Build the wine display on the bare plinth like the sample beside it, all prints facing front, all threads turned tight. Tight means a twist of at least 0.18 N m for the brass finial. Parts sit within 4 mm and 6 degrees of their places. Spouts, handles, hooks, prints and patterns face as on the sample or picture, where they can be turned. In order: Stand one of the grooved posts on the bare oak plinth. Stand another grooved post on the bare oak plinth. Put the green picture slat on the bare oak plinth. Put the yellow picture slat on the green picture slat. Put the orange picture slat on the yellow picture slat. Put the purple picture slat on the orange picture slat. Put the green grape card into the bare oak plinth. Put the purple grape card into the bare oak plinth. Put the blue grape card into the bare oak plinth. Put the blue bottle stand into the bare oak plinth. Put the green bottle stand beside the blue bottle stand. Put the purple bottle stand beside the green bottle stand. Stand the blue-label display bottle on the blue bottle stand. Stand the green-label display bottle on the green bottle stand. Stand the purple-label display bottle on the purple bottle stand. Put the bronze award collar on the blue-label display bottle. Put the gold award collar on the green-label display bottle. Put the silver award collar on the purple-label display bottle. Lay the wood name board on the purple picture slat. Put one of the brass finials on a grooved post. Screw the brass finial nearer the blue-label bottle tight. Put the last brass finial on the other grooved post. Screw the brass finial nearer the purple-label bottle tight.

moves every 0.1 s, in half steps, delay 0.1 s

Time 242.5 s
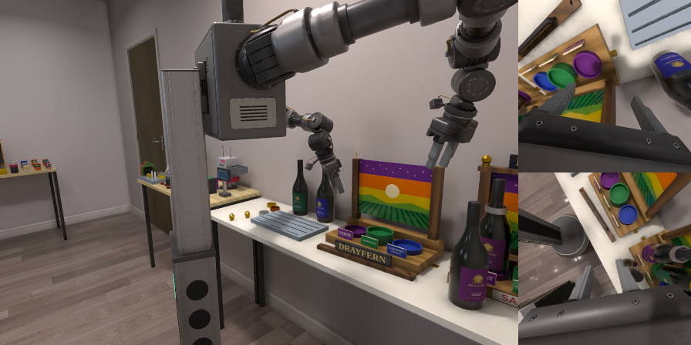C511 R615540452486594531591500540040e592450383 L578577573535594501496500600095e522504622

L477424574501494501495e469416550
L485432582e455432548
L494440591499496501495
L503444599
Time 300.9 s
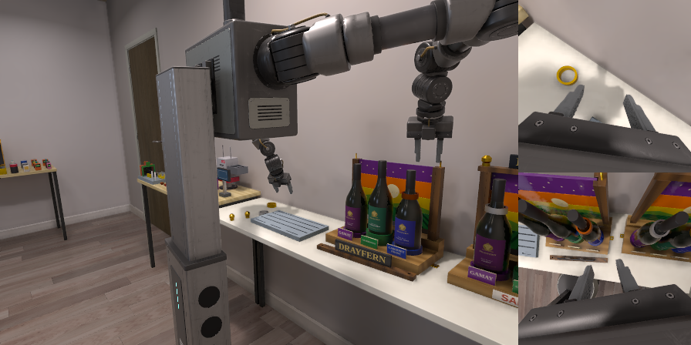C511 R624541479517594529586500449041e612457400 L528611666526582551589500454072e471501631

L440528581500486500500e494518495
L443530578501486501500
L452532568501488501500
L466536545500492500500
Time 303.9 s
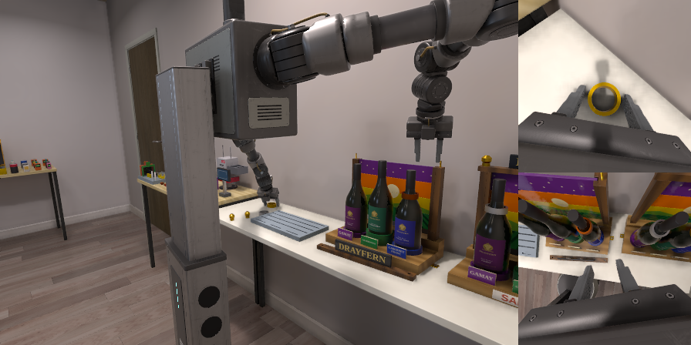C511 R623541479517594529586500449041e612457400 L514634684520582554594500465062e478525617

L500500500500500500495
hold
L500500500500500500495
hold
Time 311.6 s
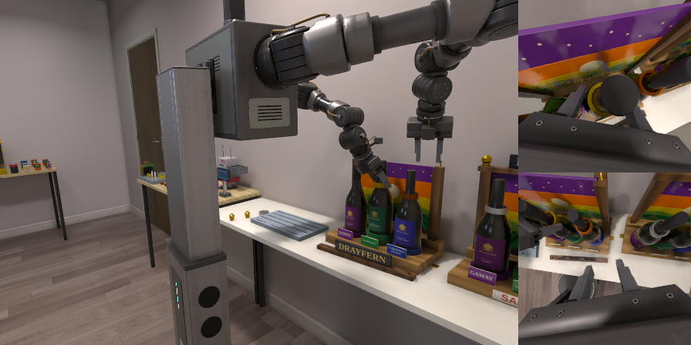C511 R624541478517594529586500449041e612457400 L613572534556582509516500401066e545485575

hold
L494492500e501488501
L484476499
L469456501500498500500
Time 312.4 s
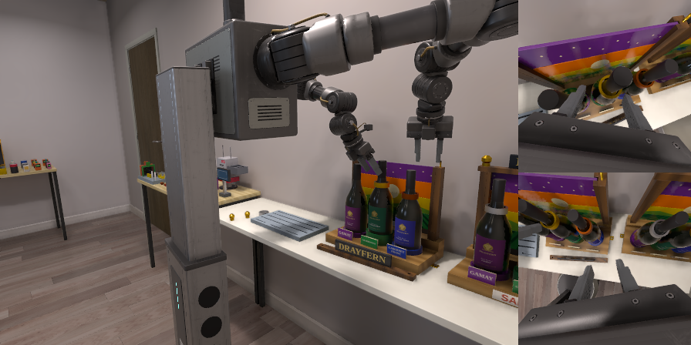C511 R623541479517594529586500449041e612457400 L600553540555582514526499403066e543474582

L442418567500472500500e488386513
L444420568501474501500e482364502
L442422567501472501500e474362495
L440434567501472501500e470384497
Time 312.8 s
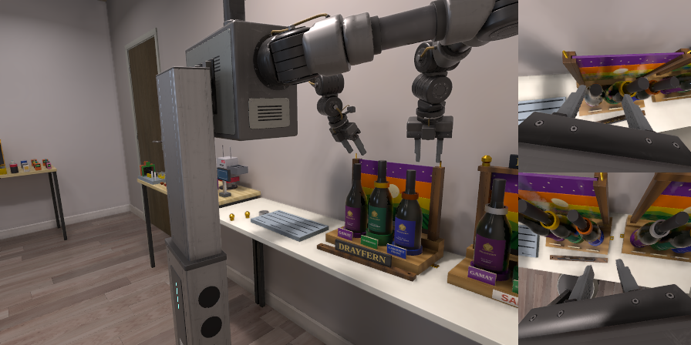C511 R624541479517594529586500449041e612457400 L590539552553582524542499409066e540448584

L438454568500472503500e468416505
L440480570500472503500e472440506
L438504571501472501500e481468512
L440526570500472500500e489500520
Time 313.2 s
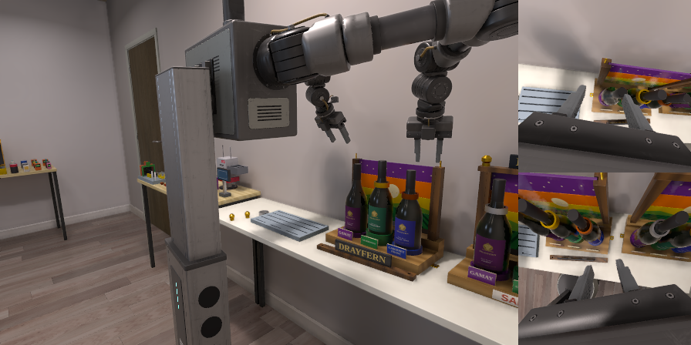C511 R623540479517594529586500449041e612457400 L576534568546582535560500420066e534435586

L438548568500474500500e496528527
L437564570501474501500e501546531
L435570571501474501500e501556531
L437572570500472500500e498558534
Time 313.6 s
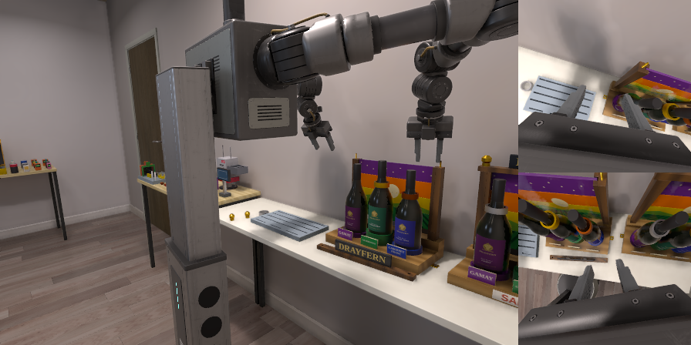C511 R624541478517594529586500449041e612457400 L563547582539582543574500433066e533444592

L437572570500472500500e493560540
L434572570501474501500e488564541
L434572570501474501500e483564542
L437572567500474500500e472572550
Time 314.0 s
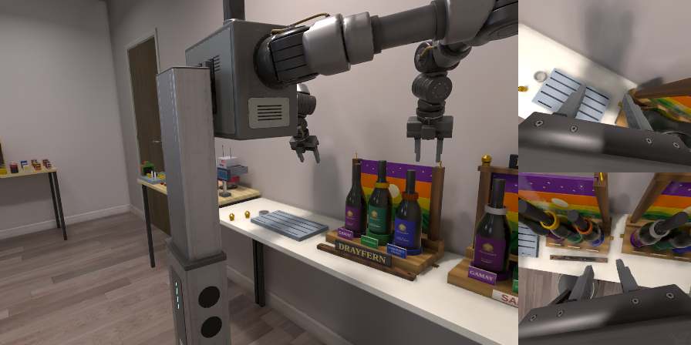C511 R624541479517594529586500449041e612457400 L552560595531582549585500447066e531457601

L437572567500474500500
L435572568500474500500
L435572568500474500500
L437570567500474500500e435570557
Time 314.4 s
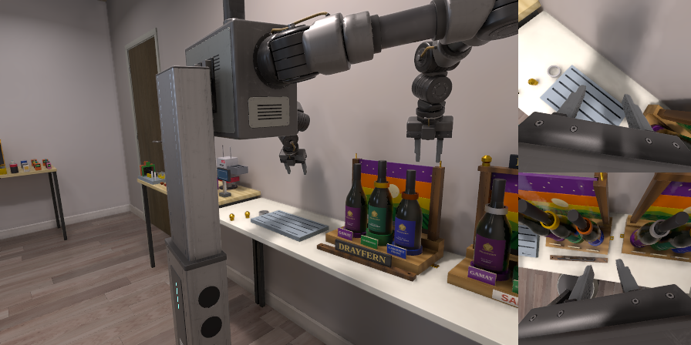C511 R624541479517594529586500449041e612457400 L537577611519582554594500466066e522471612

L435572565500472500500e417582562
L435572565500474500500e403584559
L434572570500474500500e400574551
L434572570500474500500e395572541
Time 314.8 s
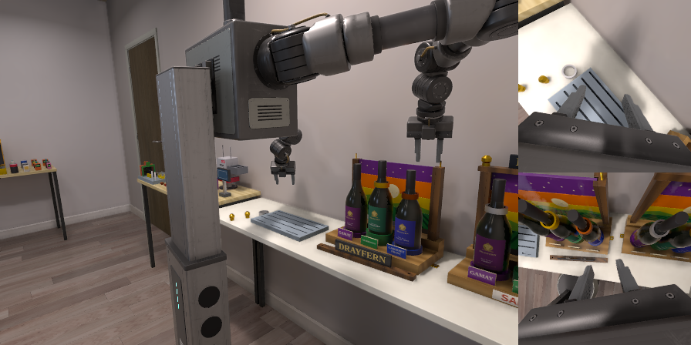C511 R623540479517594529586500449041e612457400 L524593626508582557599500485066e504488623

L435570565500474500500e395570533
L435570565500474500500e406560521
L435570565501474499500e428546512
L440570564501476499500e438542505
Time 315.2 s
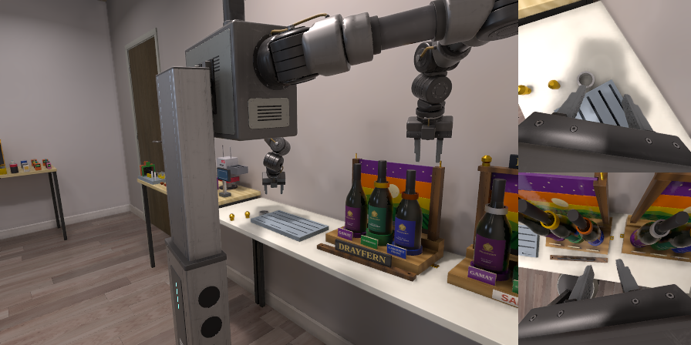C511 R623540479517594529586500449041e612457400 L512606638499582558600500502066e485500628

L439572561500476500500e449542499
L450566549499480499500e470536494
L471558528499488499500
L490540510
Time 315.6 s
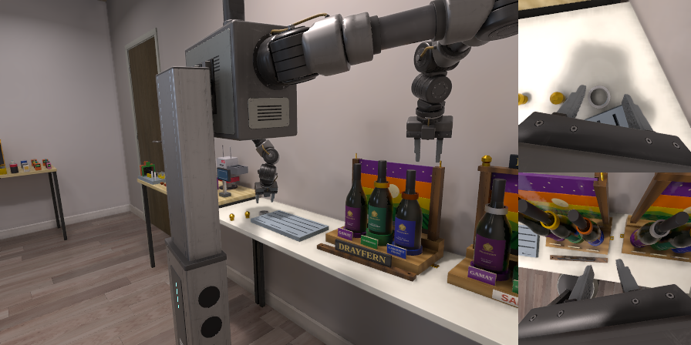C511 R623541479517594529586500449041e612457400 L502620648490582556599501516066e479508627

L500518500
hold
hold
hold
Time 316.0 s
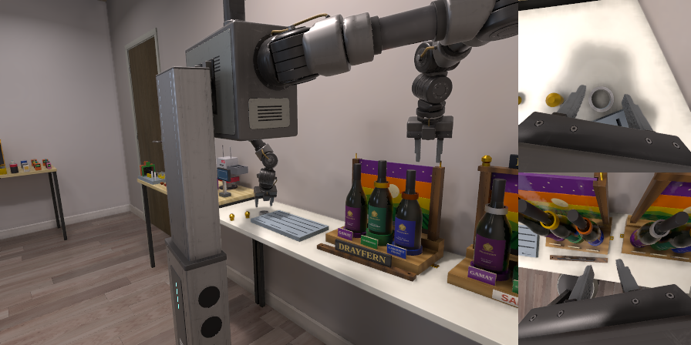C511 R624541478517594529586500449041e612457400 L502622648491582556599500516066e479510626

hold
hold
hold
L500512500
L499526501
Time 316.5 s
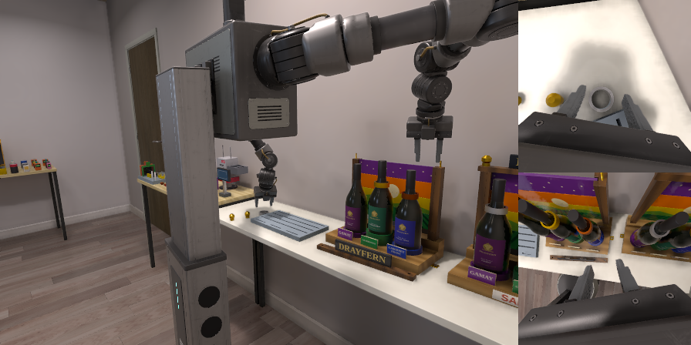C511 R624541479517594529586500449041e612457400 L502623648491582556599500516066e479510626

L497540500
L499546501501498499500
L500542500
L499528499
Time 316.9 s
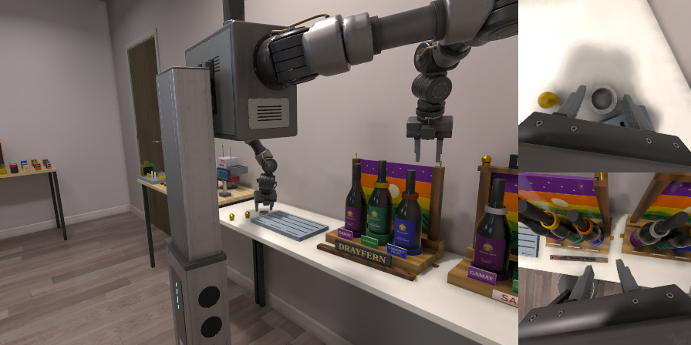C511 R623541479517594529586500449041e612457400 L502631649490582557599500517066e481517622

L499514499
L500504500
hold
hold
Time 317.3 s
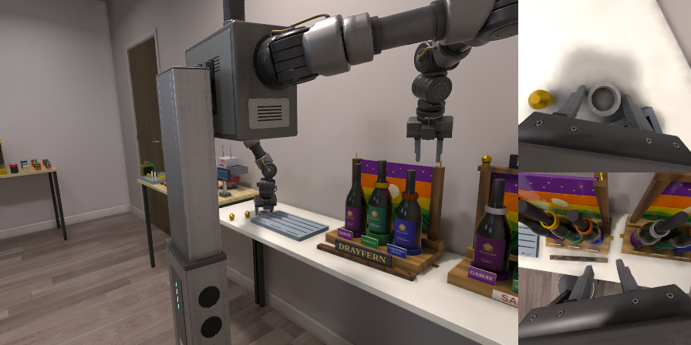C511 R623540479517594529586500449041e612457400 L502634648491582557599500517066e482519621

L500500500500500500495
hold
hold
L500498500500500500495
L500500500500500500495
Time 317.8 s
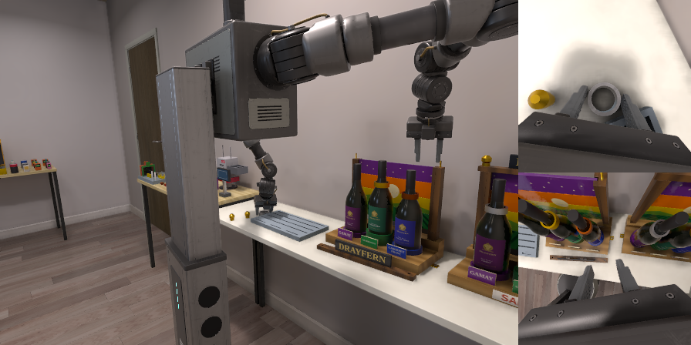C511 R623541479517594529586500449041e612457400 L502634648490582557599500517058e482519621

L500500500500500500495
L500500500500500500495
L500500500500500500495
hold
hold
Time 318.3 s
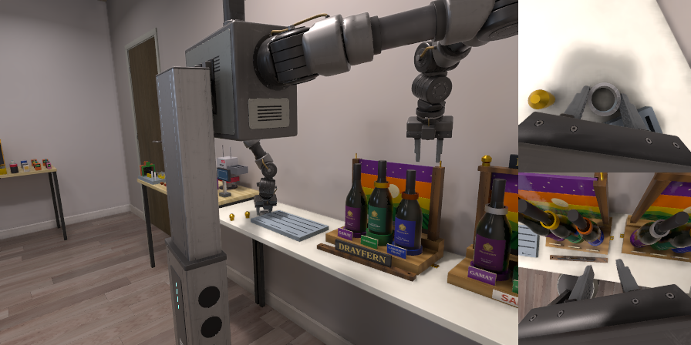C511 R624541479517594529586500449041e612457400 L502634649490582557599500517053e482519621

L501484499
L501458499500502500500
L512434490500506500500e492450529
L529424472500514500500e501446525
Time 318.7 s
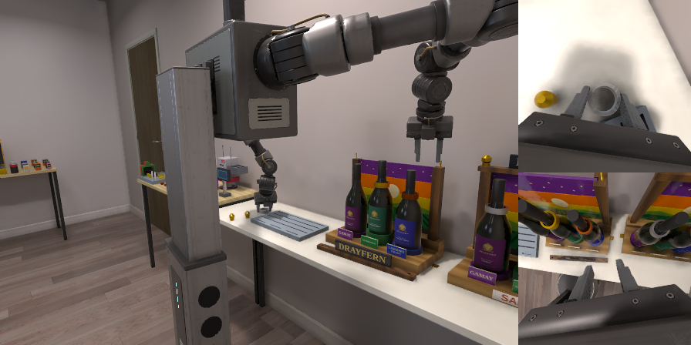C511 R624541479517594529586500449041e612457400 L503626648492582557599500515053e480513624

L548424455500522500500
L563430442500528500500
L572436433501532501500
L576438431501534501500
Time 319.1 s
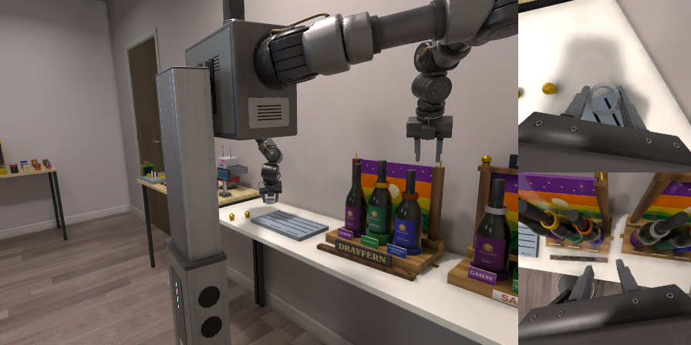C511 R624541479517594529586500449041e612457400 L516609634505582558600500493053e483505627

L576440431500536500500e551476490
L574440430500534500500
L573440429499534501500
L574438430500534500500
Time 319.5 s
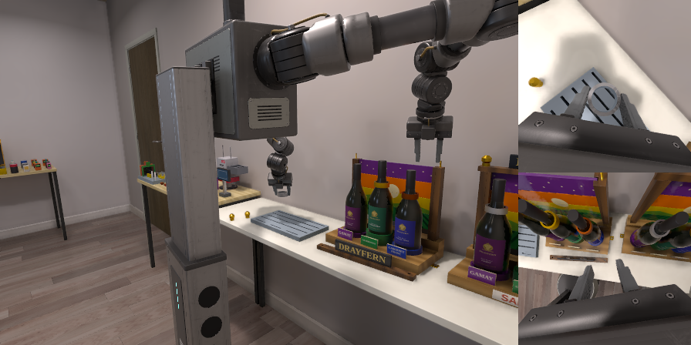C511 R624541479517594529586500449041e612457400 L532597620518582554595500468053e494500625

L574440430500534500500
L574440430500534500500e567466473
L574438430500534500500e580446468
L573438429500534500500e578440464
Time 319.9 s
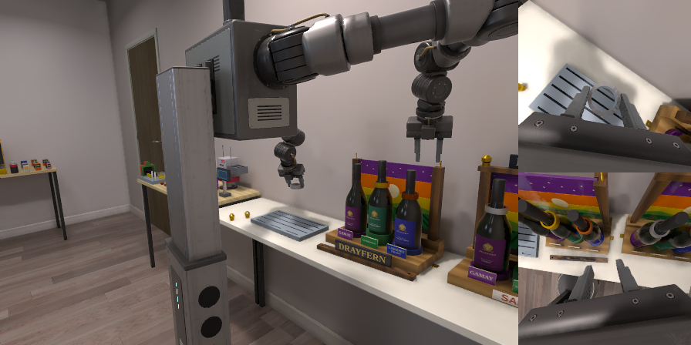C511 R623540479517594529586500449041e612457400 L545586607530582549586499448053e507492620

L573438429501534501500e578432461
L573438429501534501500e565438460
L573438429500534500500e549446466
L572438427499534499500e536452471
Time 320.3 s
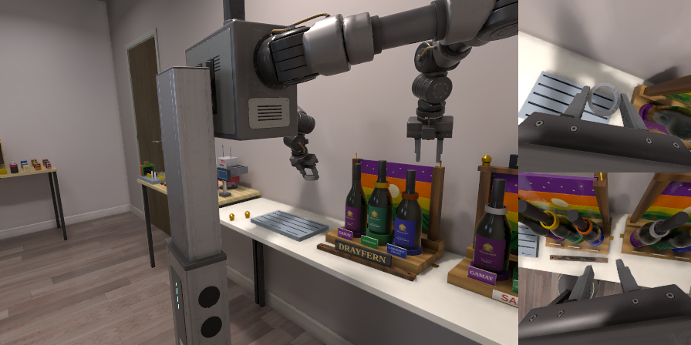C511 R624541478517594529586500449041e612457400 L562571590542582539568500427053e521480612

L570440429499534499500e530454477
L570440429500534500500
L572438427500534500500
L573436426500534500500
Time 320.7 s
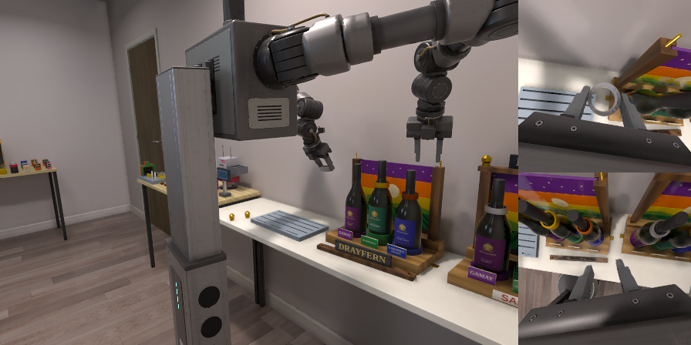C511 R624541479517594529586500449041e612457400 L577558575550582528548500412053e527470606

L572438427500534500500
L571436424499534499500
L566444430499534499500
L562450435499532499500
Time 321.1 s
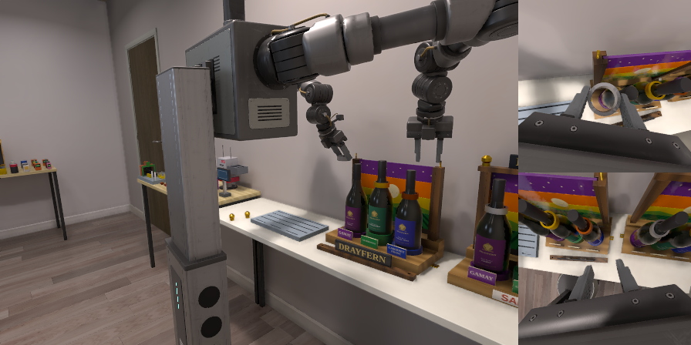C511 R624541478517594529586500449041e612457400 L591546560556582515526500403053e531463601

L548474449500524500500
L530504468500514500500
L514526485500508500500
L504530496
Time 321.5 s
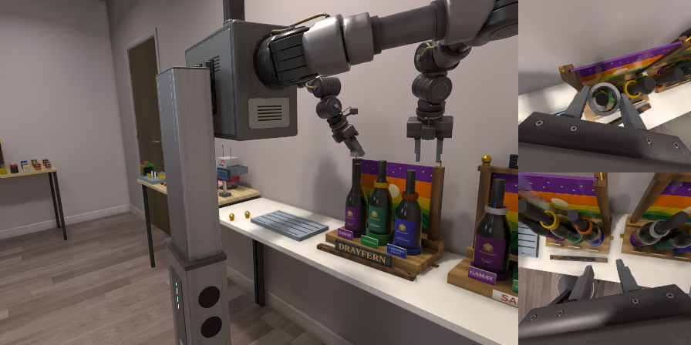C511 R624541478517594529586500449041e612457400 L597546553557582510516501401053e534464598

L499524501
hold
hold
hold
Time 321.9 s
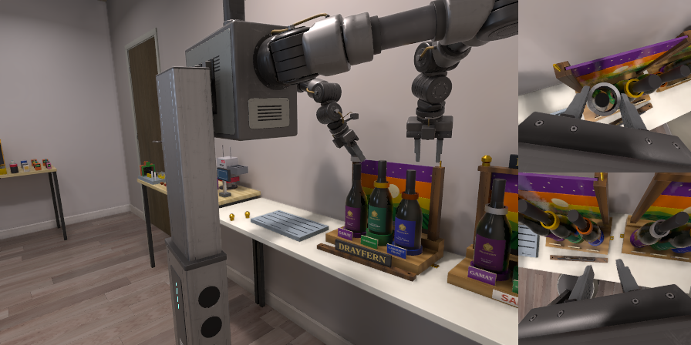C511 R623540479517594529586500449041e612457400 L597549554557582509516500401053e534467598

hold
hold
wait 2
L499514501499498499500
L499530501
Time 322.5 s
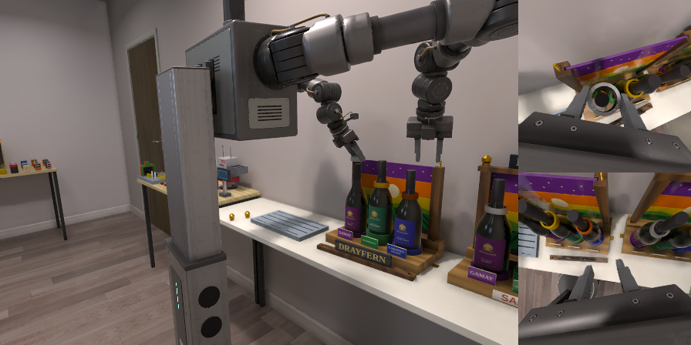C511 R624541479517594529586500449041e612457400 L597550554557582509516500401053e534467599

L499550501
L501564501
L499574501
L499574501
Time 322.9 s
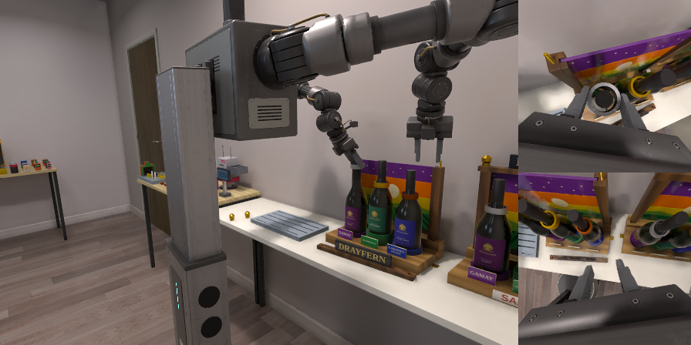C511 R624541479517594529586500449041e612457400 L597563554557582509517500401053e534478599

L499570501
L499566499
L499546499
L499528499
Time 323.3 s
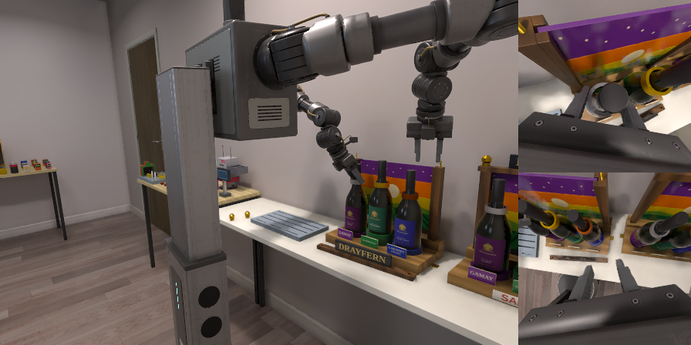C511 R624541479517594529586500449041e612457400 L597576554557582509517500401053e533488598

L500510500
L499504501499500501500
hold
hold
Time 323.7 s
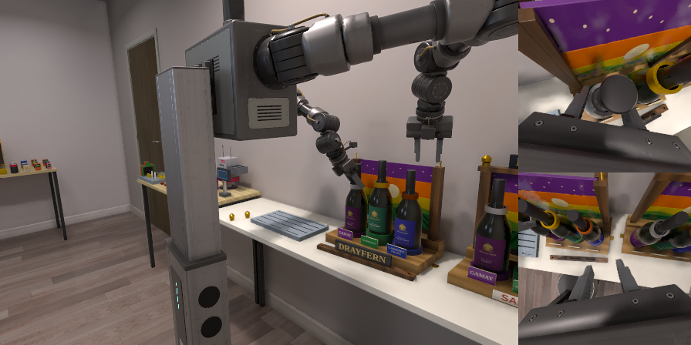C511 R623540478517594529586500449041e612457400 L597577554557582509517499401053e532488598

R496510504497506503494 L500502500501500501513
R490520507494514503500
R486532512492524506500
R481540515489532509500 L497498500
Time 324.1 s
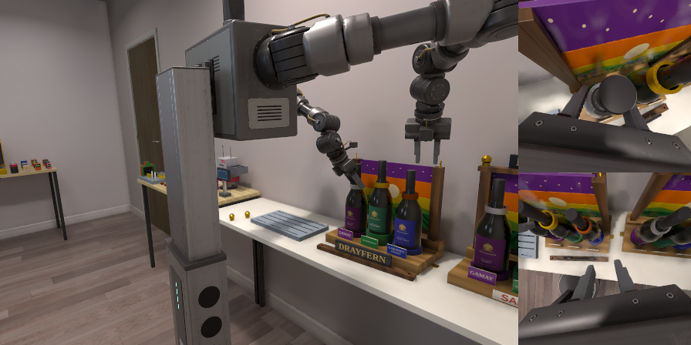C511 R622543479518595526583500444035e614458405 L597577554557582510517500401066e533489597

R476544516488534510500 L489486500
R474544516486534512500 L479472499
R474544516488536513500 L463458507499498501500e492464520
R472544515489536512500 L450450518499496504500
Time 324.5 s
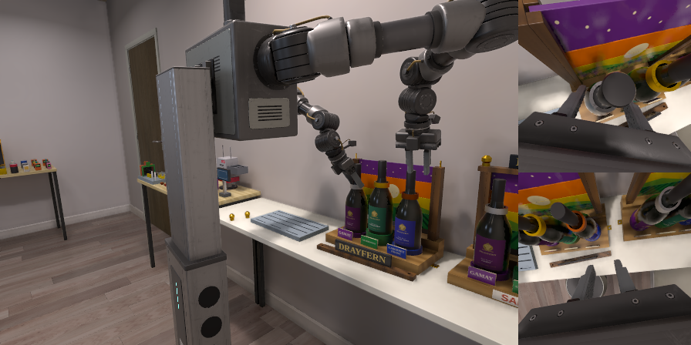C511 R618552483514598513566500425035e617461420 L594574554556582509517500401066e532485600

R474544516490534513500 L439462547499492507500
R474546516492534514500 L434476573499490510500
R472544518492536514500 L430486588497488511500
R472544521492534514500 L430488591496488513500e434470564
